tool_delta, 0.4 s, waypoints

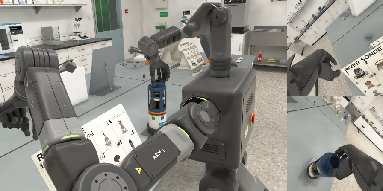R 55 345 1130, 0 100 0, 51 0 86, 48, tips 14 17 124, 21 80 125, 3 79 125, -13 74 121, -27 76 109. L -304 295 544, 0 100 0, 85 0 -52, 9, tips 15 -30 124, 15 -65 125, 6 -43 74, -10 -40 66, -22 -39 60. Base. Camera 626, -1 34 94, 100 3 0

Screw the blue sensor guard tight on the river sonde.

R500500500500500501486t506527494i499482497m501491498r500500500l500500500 L500500500500500500501t500500500i500500500m500499500r500499499l500500500 B500501500
